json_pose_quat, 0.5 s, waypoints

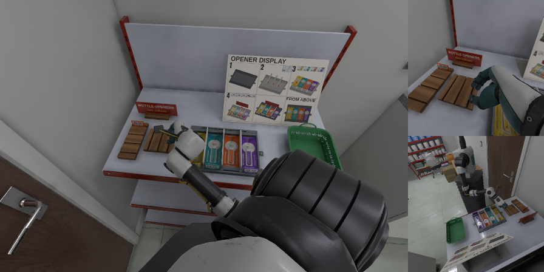R 474 -311 934, 50 24 -83, 57 -81 11, 18, tips 15 30 124, 23 63 125, 6 64 126, -10 40 66, -21 39 60. Base. Head -46 51. Camera 43 -59 1543, 43 -45 -78, -72 -69 0
{"arm": {"position": [0.474, -0.311, 0.934], "rotation": [0.036, -0.909, -0.302, -0.286], "gripper": 0.018, "thumb": [0.015, 0.030, 0.124], "index": [0.023, 0.063, 0.125], "middle": [0.006, 0.064, 0.126], "ring": [-0.010, 0.040, 0.066], "little": [-0.021, 0.039, 0.060]}, "base": [0.000, 0.000, 0.000], "head": [-0.809, 0.891]}

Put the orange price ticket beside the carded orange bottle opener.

{"arm": {"position": [0.667, -0.297, 0.949], "rotation": [0.084, -0.915, -0.309, -0.245]}}
